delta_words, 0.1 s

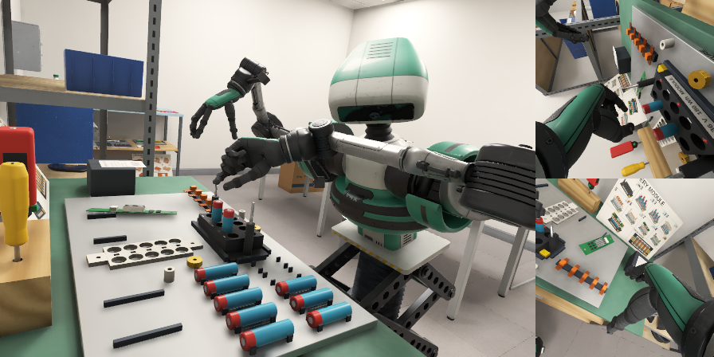R -132 128 971, 1 100 0, -85 0 -53, 96, tips 15 -12 123, 21 106 124, 4 106 125, -13 107 122, -28 104 102. L -67 184 674, -68 52 -51, 61 1 -80, 13, tips 15 -27 124, 15 -67 125, 6 -43 73, -10 -40 64, -22 -39 57. Base. Camera 313, 3 24 97, 99 -13 0

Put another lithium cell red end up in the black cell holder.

R right 0t500500500 L right 21 up 18 near 30 tipaway 7 tipright 11 close 1t500500500i500500500m500500501r500500501l500500501 B500500500
